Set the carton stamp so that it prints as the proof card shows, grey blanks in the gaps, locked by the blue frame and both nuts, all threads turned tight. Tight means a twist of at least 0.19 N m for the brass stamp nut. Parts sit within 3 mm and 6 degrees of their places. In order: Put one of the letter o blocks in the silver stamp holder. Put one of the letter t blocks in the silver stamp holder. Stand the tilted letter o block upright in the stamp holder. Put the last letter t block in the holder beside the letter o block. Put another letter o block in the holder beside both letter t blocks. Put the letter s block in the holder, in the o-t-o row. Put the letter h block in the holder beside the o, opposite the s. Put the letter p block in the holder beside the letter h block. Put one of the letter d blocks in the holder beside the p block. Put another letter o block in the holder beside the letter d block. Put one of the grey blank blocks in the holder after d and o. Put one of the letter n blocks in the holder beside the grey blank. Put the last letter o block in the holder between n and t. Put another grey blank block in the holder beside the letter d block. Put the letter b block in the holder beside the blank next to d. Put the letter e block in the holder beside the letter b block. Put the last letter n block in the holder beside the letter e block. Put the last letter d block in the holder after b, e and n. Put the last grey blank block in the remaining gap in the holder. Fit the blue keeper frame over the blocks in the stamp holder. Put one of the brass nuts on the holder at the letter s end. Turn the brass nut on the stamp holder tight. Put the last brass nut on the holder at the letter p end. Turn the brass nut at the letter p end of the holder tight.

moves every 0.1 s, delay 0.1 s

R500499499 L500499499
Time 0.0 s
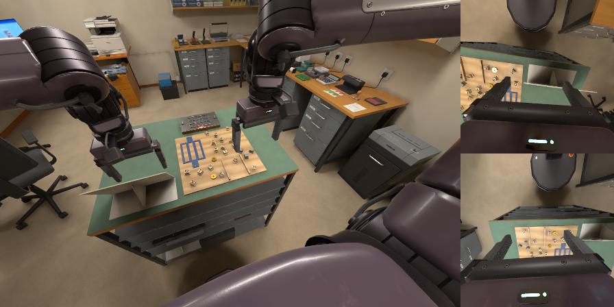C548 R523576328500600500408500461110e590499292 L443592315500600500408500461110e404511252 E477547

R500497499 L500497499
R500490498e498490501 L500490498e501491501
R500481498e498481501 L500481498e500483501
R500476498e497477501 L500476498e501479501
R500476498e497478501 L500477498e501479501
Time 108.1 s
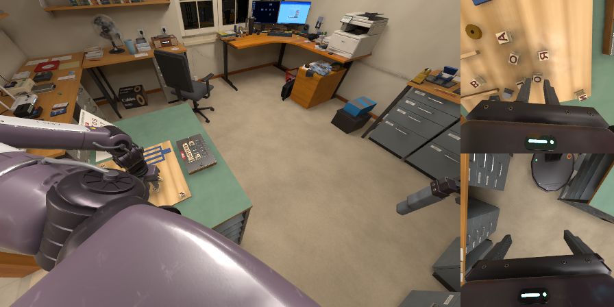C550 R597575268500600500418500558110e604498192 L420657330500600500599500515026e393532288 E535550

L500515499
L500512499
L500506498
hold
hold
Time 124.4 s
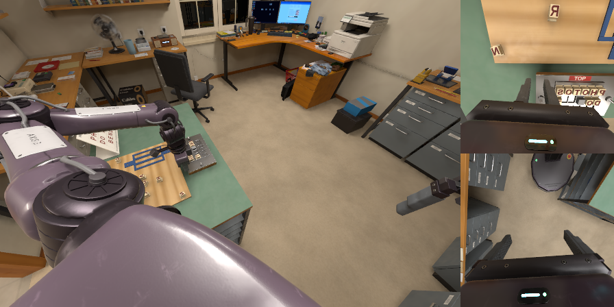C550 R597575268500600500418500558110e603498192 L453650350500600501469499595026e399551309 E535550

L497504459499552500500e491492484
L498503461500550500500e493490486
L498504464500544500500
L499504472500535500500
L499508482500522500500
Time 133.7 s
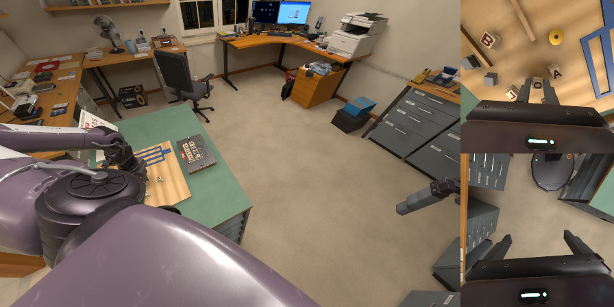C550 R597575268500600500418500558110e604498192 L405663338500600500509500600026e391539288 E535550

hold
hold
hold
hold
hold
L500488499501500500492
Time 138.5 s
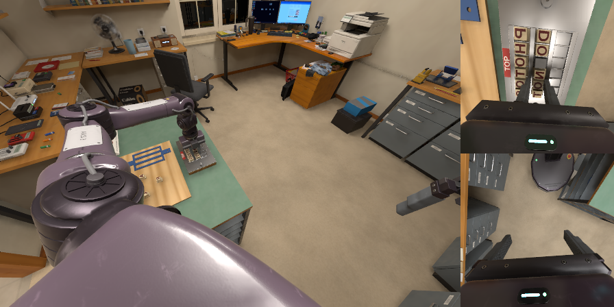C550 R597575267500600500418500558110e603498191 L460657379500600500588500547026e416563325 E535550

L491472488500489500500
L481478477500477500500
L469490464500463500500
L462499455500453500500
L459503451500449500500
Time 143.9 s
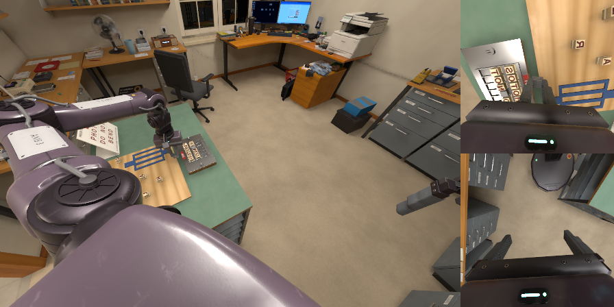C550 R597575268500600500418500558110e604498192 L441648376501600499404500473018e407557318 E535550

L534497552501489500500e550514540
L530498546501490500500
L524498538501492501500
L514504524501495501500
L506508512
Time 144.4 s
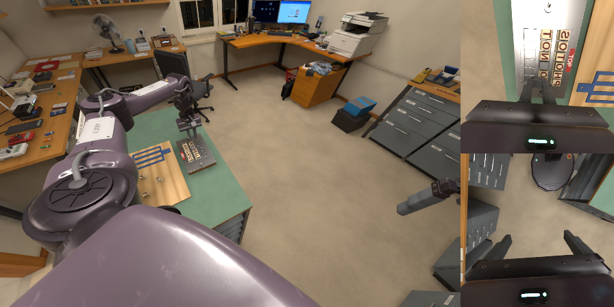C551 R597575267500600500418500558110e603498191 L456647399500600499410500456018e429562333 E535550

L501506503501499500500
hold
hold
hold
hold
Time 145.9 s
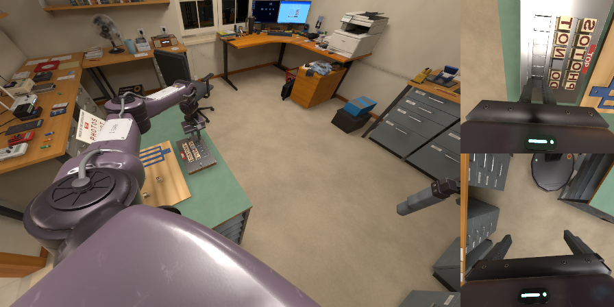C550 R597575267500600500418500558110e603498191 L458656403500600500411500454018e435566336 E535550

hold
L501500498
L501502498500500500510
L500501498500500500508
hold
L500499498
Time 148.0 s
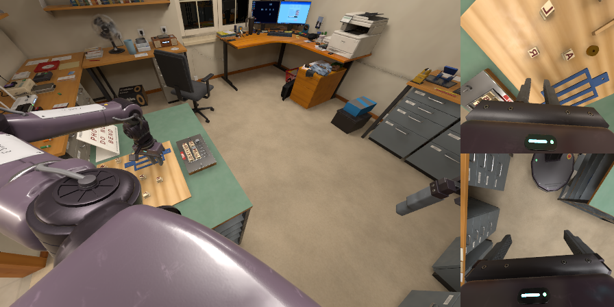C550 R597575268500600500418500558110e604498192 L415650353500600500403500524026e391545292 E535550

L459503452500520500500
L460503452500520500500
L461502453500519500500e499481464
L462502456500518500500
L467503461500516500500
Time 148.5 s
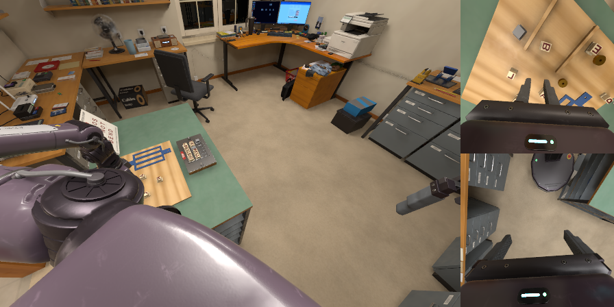C550 R597575268500600500418500558110e604498192 L395652330500600500416500555026e389534275 E535550

L474505469500513501500
L485508481500508500500
L493510491500503500500
L498507497
hold
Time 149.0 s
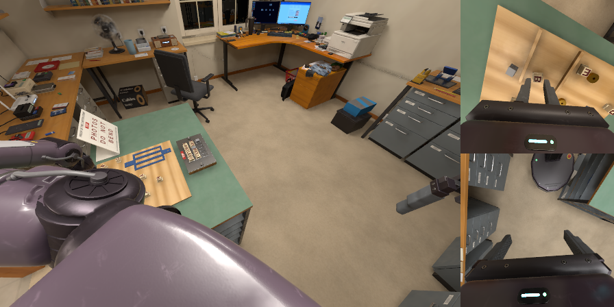C550 R598575268500600500418500558110e604498192 L385656319500600500426500568026e390530268 E535550

hold
hold
hold
L500506499
L500513500
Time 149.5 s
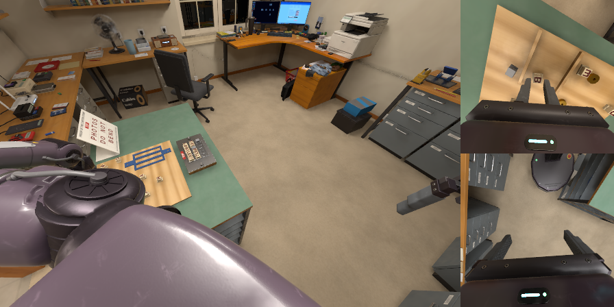C550 R598575268500600500418500558110e604498192 L385656319500600500426500567026e390530269 E535550

L500515500
L500512499
L500506499
hold
hold
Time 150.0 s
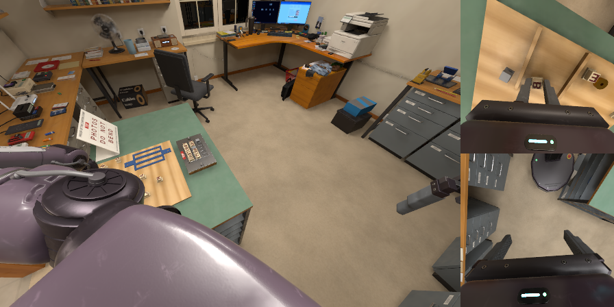C550 R598575268500600500418500558110e604498192 L385662319500600500426500567026e389534272 E535550

L500499498500500500487
hold
L500499499
hold
hold
hold
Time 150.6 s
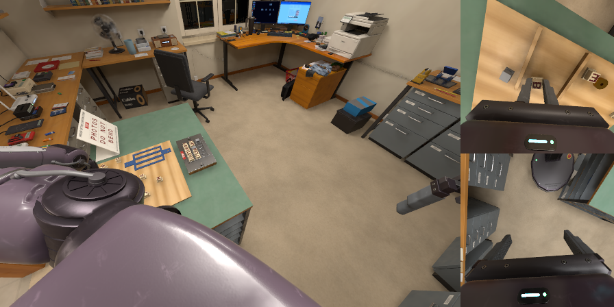C550 R598575268500600500418500558110e604498192 L385662319500600500426500567019e389534272 E535550

hold
hold
L500488499500500500492e500496492
L501475499
L507468500500503500500
L516468503500508500500
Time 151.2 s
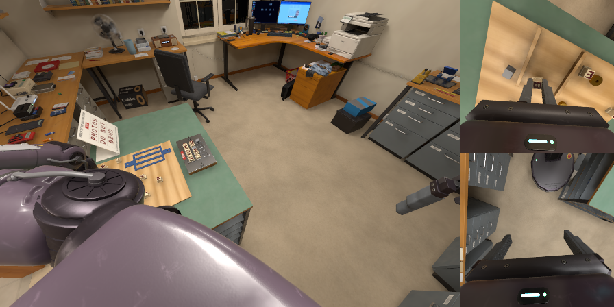C550 R598575268500600500418500558110e604498192 L385658319500600500426500567018e390532269 E535550

L534474511500517500500
L550482518500526500500
L556489525500531500500e500504523
L555492531500532500500e499511531
L551494538500532500500e500517541
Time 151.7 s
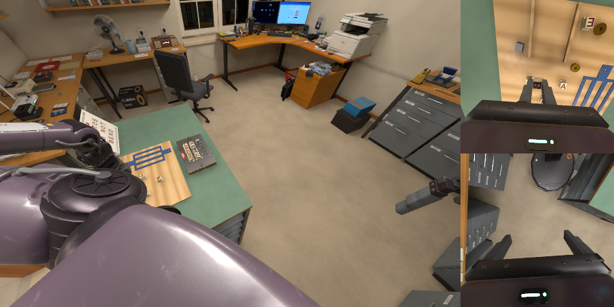C550 R597575268500600500418500558110e604498193 L405645327500600500456500590018e391527272 E535550

L545497543500532500500e503522547
L541500548500532500500e507528551
L539502551501531500500
L537503553501531500500
L536503552500531500500
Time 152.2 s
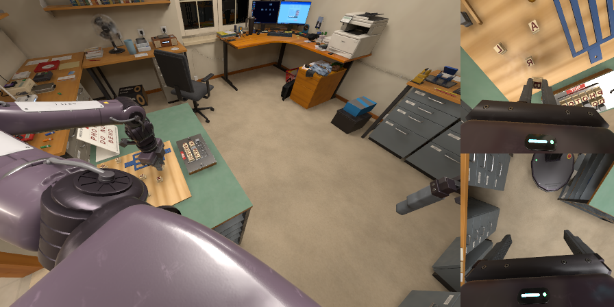C550 R597575268500600500418500558110e604498192 L432645355500600500521500598018e396544302 E535550

L536503552501531500500
L536503552501531500500
L536502552501531501500
L536503550501530500500e550528541
L531503544501526500500e549512535
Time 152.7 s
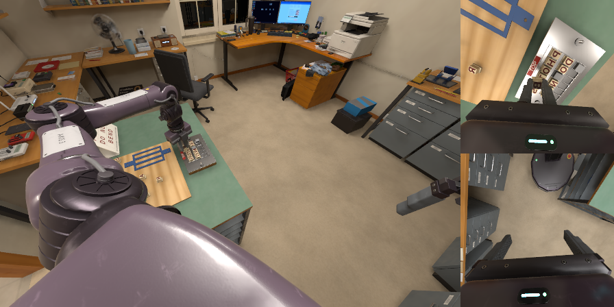C550 R597575268500600500418500558110e604498191 L451647384501600499572500569018e416564325 E535550

L524502537501521501500e546506527
L515505523501514501500e533501517
L507508510501507500500e519498510
L501505503e508501503
L499501499501501500500e504501502
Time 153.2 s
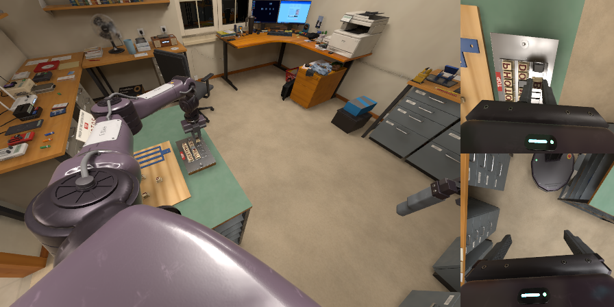C551 R597575267500600500418500558110e603498191 L461651398500600499589500546018e430565333 E535550

hold
hold
L501499499
hold
hold
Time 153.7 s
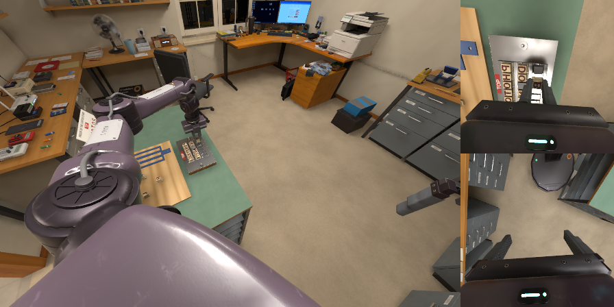C550 R597575267500600500418500558110e603498191 L461651398500600500589500546018e430565334 E535550

hold
hold
hold
L500503498
L500508497500499500500
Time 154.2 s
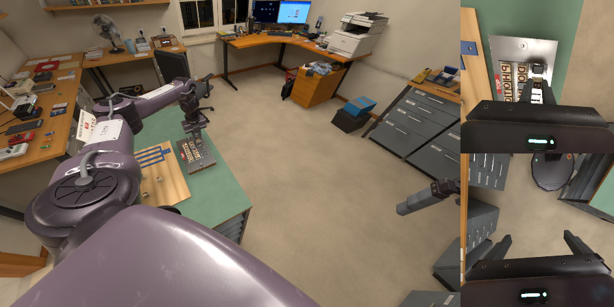C550 R597575267500600500418500558110e603498191 L461651398500600500589500546018e430565334 E535550

L500509497
L500508498
L500507498
L501505498
L501503498
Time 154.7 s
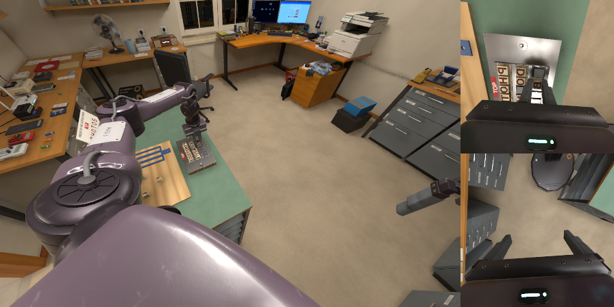C550 R597575267500600500418500558110e603498191 L461657398500600500589500546018e431567333 E535550

hold
L500500499
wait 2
L500498498
hold
L500500498
L500502498500500500510
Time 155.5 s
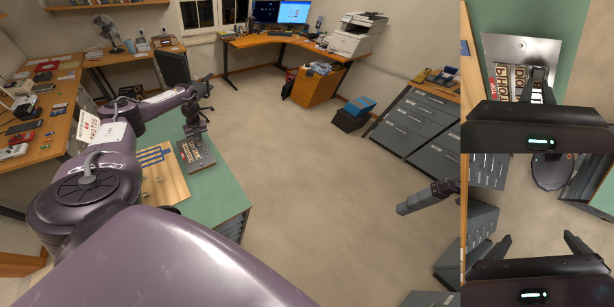C550 R597575267500600500418500558110e603498191 L461657398500600500589500546018e431568334 E535550

L500501498500500500508
hold
hold
hold
hold
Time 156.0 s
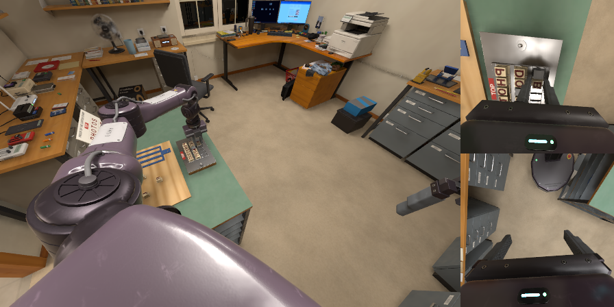C550 R597575267500600500418500558110e603498191 L461658398500600500589500546028e432568334 E535550

L500497498
L500485498
L498473497500498500500
L488472490500489500500
L475478481500477500500e471486486
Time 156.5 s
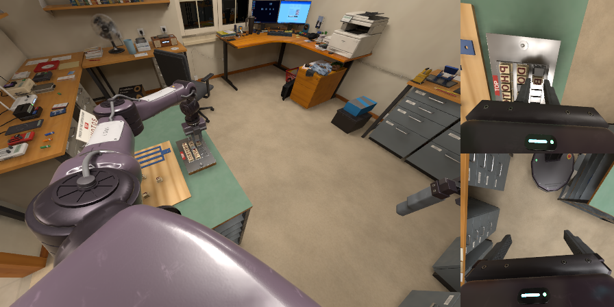C551 R597575267500600500418500558110e603498191 L460651397500600500587500549026e427565332 E535550

L460489471500463500500
L449498465500453500500
L445503462500449500500
L446503462500448499500
L446502462500448499500
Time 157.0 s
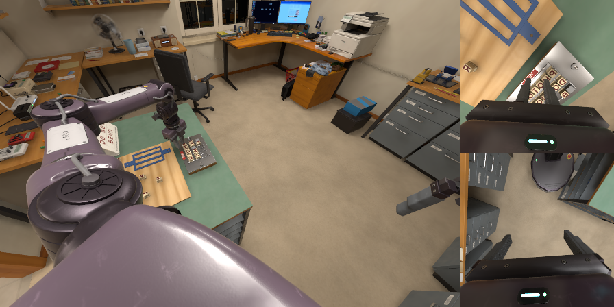C550 R597575267500600500418500558110e604498191 L435648381500600500526500597026e404555315 E535550

L446502462500448500500
L445502462500448500500
L445503462500448500500
L445503462500448500500e487484468
L445503463500448499500e488490467
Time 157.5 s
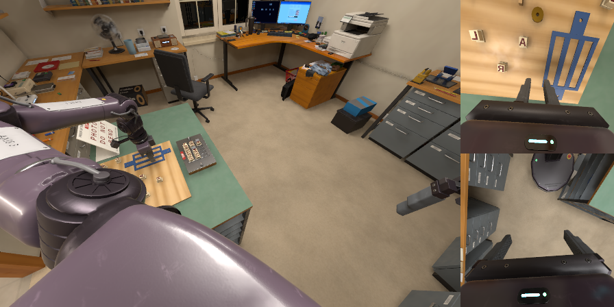C550 R597575268500600500418500558110e604498192 L404650361499600500433500574026e393542295 E535550

L446502463500448499500
L445502462500449500500
L446503462500449500500
L448503464500450500500
L454503468500457500500e495508480
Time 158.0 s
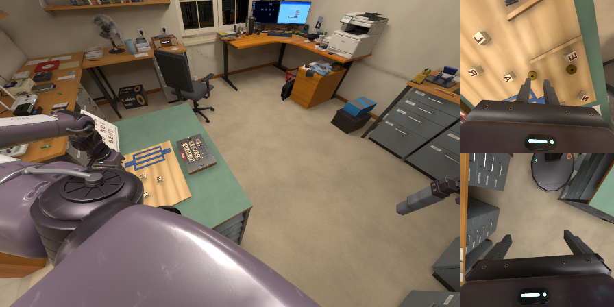C550 R598575268500600500418500558110e604498192 L374652341500600500401500486026e389540280 E535550

L463504474500466500500
L477508484500478500500
L490510492500489500500
L498506497
L500501499
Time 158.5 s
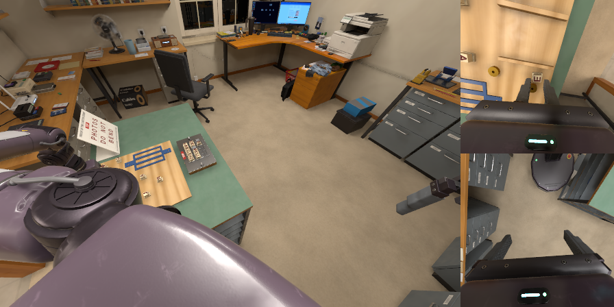C550 R598575268500600500418500558110e604498192 L361656332500600500418500443026e388544276 E535550

L500499499
hold
L500500498
L501506499
L501513500
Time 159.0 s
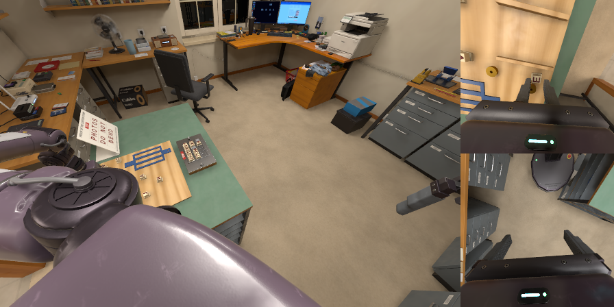C550 R598575268500600500418500558110e604498192 L360656332500600500418500443026e388544276 E535550

L501514499
L500511499
L500506499
hold
hold
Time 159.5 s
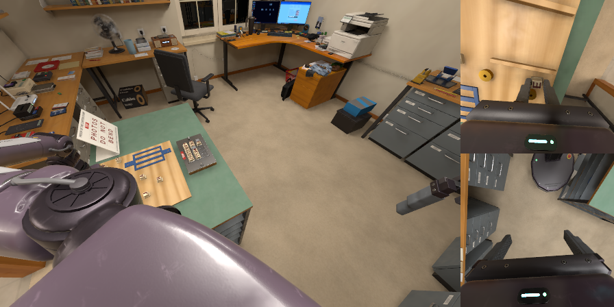C550 R598575268500600500418500558110e604498192 L360663332500600500418500443026e388547279 E535550

L500499498500500500487
hold
hold
hold
hold
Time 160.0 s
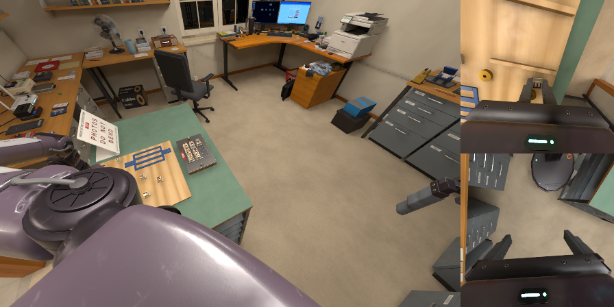C550 R598575268500600500418500558110e604498192 L360663332500600500418500443018e388547279 E535550

hold
L501488499500500500492
L501477499
L504470501
L512469505500501500500
L528479515
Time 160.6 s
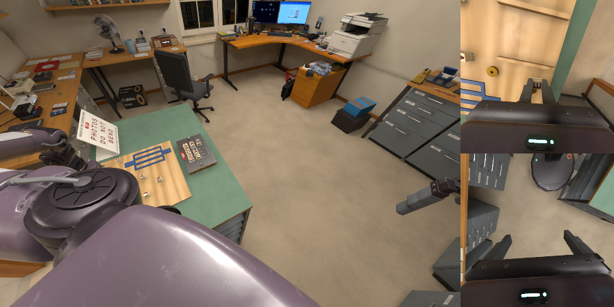C550 R598575268500600500418500558110e604498192 L361655333500600500418500443018e388543276 E535550

L542491524500501500500
L550498530500502500500
L553499531500502500500
L553499530500502500500
L553498530
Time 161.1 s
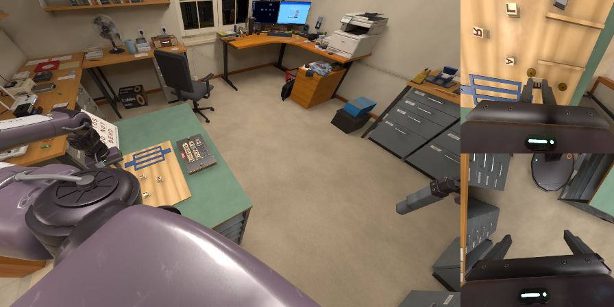C550 R598575268500600500418500558110e604498192 L383649346500600500416500446018e389543281 E535550

L553498530501502499500e507513529
L553499530e511515534
L553499530500502500500e514515537
L554498530500502500500
L553498531500502500500
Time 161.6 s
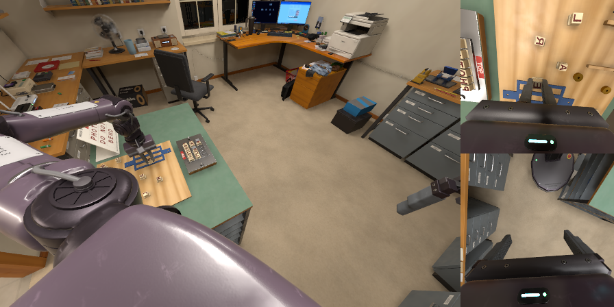C550 R597575268500600500418500558110e604498192 L415649365500600500414500449018e395551302 E535550

L552499530500502500500
L553499530501502500500
L553498529501502500500
L552498529
L550498529500502500500e542509535
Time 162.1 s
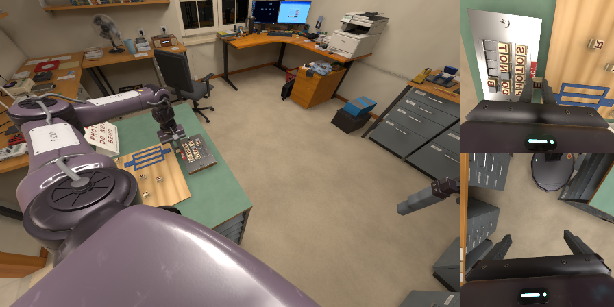C550 R597575268500600500418500558110e603498191 L444648382500600500412500452018e412558322 E535550

L544499525e541505530
L535500519501501500500
L521505511
L509508504
L502505500
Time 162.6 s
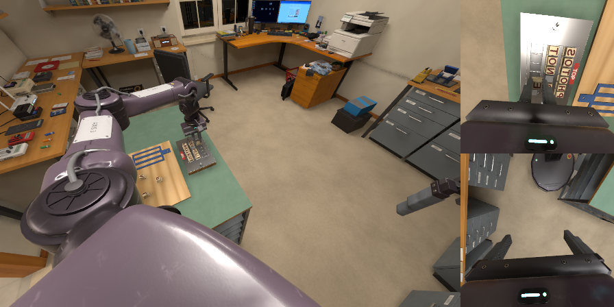C551 R597575267500600500418500558110e603498191 L462650393500600500411500454018e425560332 E535550

hold
L500499498
hold
hold
hold
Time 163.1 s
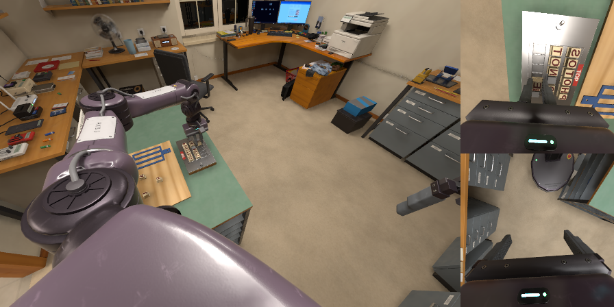C550 R597575267500600500418500558110e603498191 L463651393500600500411500454018e426561332 E535550

hold
L500503499
L500507500500501500500
L501508499
L501507499
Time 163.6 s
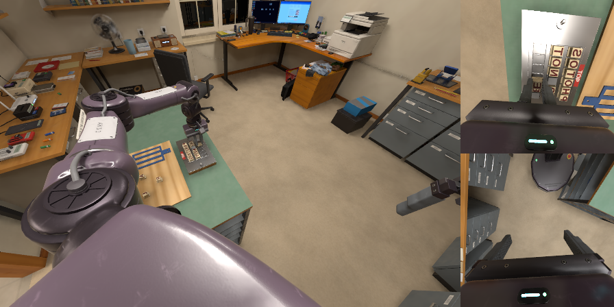C550 R597575267500600500418500558110e603498191 L463654393500600500411500454018e427562333 E535550

L500506499
L500505498
L500503498
L500502498
hold
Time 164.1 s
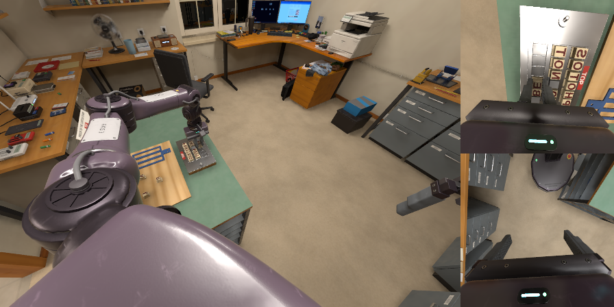C550 R597575267500600500418500558110e603498191 L463657393500600500411500454018e428563333 E535550

L501499499
hold
hold
L500500498
L500502498500500500510
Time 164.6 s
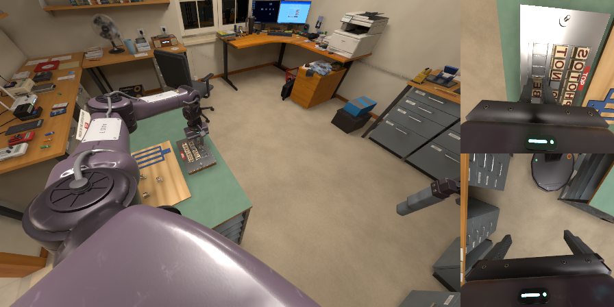C550 R597575267500600500418500558110e603498191 L463657393500600500411500454018e428563333 E535550

L500502498500500500508
hold
hold
hold
hold
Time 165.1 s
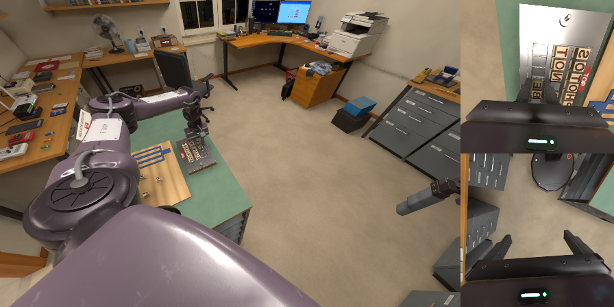C550 R597575267500600500418500558110e603498191 L463658393500600500411500454026e428563333 E535550

L500496499
L500485498
L498475498500501500500
L490472495500506500500
L478475492500512500500
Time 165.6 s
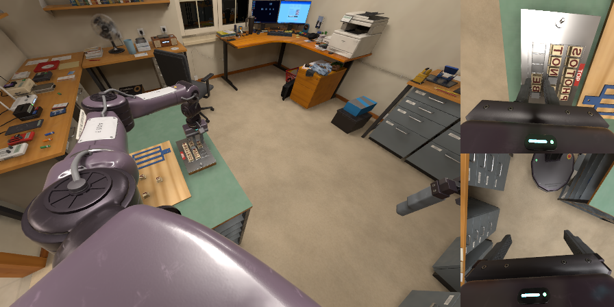C550 R597575267500600500418500558110e603498191 L462651393500600500410500456026e427562332 E535550

L461486488500521500500
L447497484500529500500
L441502483500533500500
L440503482500534501500
L441503482500534501500
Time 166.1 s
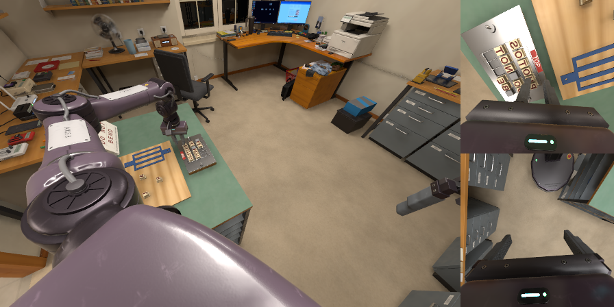C550 R597575267500600500418500558110e604498191 L434648386500600500400500509026e409556320 E535550

L442502482500534500500
L442502482500534500500
L441502482500533500500
L440502482500533500500
L441502483500534500500
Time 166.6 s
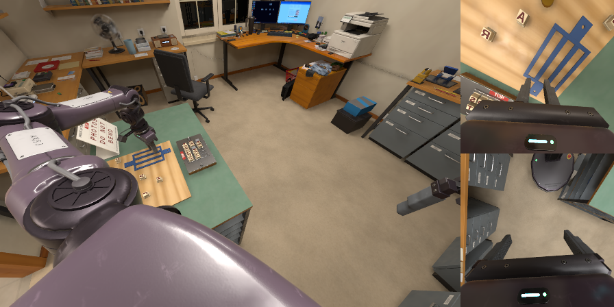C550 R597575268500600500418500558110e604498191 L404649377501600500421501562026e400553309 E535550

L441503483501534501500
L441502483501534501500e496500494
L441502482500534500500
L442502483500534500500
L442503482500534501500
